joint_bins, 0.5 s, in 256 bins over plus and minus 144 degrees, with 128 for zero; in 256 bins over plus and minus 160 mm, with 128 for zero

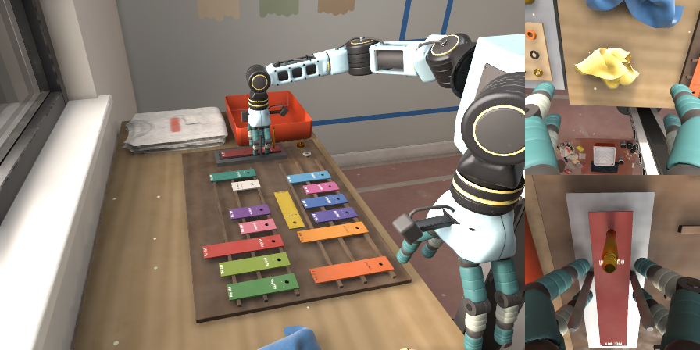R joints 50 74 -58 70 83 -80 -95, 452 -554 848, 0 0 -100, 4 100 0, 44, tips 19 -30 131, 19 30 131, -19 30 131, -19 -30 131. L joints 99 64 -78 113 -79 106 -38, 418 259 1072, 0 0 -100, 0 -100 0, 112, tips 19 66 131, 19 -66 131, -19 -66 131, -19 66 131. Torso joints 687. Base. Camera 704 509 1434, -20 -82 -54, -97 25 -1

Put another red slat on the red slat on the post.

135 131 128 133 128 120 131 102 128 128 128 128 128 128 128 128 128 128 128 128 128 128 128 128 128 128 128 255 128 128 128 128 128 128 128 128 128 128 128 128 129 128 128 128
